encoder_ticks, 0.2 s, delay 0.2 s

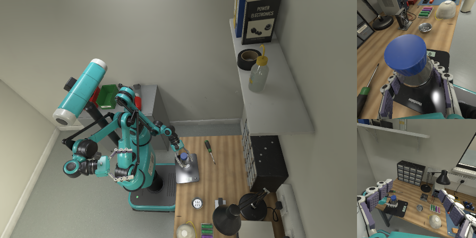R joints 102 -39 60 70 115 85, 234 -277 1422, 92 23 -31, 22 -97 -7, 116. L joints -16 10 156 36 56 127, 416 -63 940, 40 -63 -67, -84 -54 0, 66. Torso joints 115. Camera 602 -633 2245, -16 58 -80, 99 6 -16
3208,1608,2726,2843,3351,3019,116,1866,2161,3822,2461,2688,3493,66,115

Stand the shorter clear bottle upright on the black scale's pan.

3207,1607,2726,2843,3350,3019,116,1866,2178,3842,2461,2688,3493,56,115
